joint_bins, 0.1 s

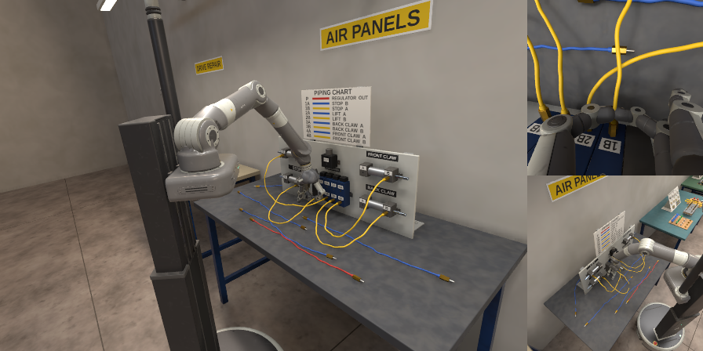R joints -65 70 -19 79 4 33 -89, 498 473 82, 21 -5 -98, -61 78 -17, 0, tips 0 -12 157, 30 101 174, 0 7 159, -30 97 176. Torso joints 985. Base. Camera 314 -926 701, -5 95 -31, 99 2 -10

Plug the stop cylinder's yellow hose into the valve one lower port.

127 127 127 131 131 127 127 22 128 121 130 128 130 126 128 138 131 128 133 125 127 128 128 128
